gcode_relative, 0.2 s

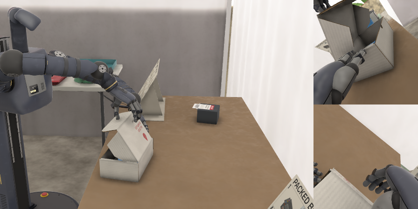R 647 -80 989, -1 0 -100, 95 30 0, 61, tips 15 9 125, 21 85 126, 4 85 125, -13 85 122, -27 87 109. L 593 92 806, 20 -32 -93, -49 79 -37, 33, tips 56 -104 74, 27 -147 93, 4 -158 97, -18 -145 97, -40 -123 85. Base. Camera 1279 -1287 1516, -36 87 -33, 92 39 1

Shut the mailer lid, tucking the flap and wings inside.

T1 G91 G1 X-3.6 Y0.0 Z-14.0 A-0.1 B-0.4 C-0.1 S60.9
T2 G91 G1 X0.0 Y0.0 Z0.0 A0.0 B0.0 C0.0 S17.8
T2 M100 (index) 0.2 2.1 2.0
T2 M100 (middle) -0.6 1.9 1.9
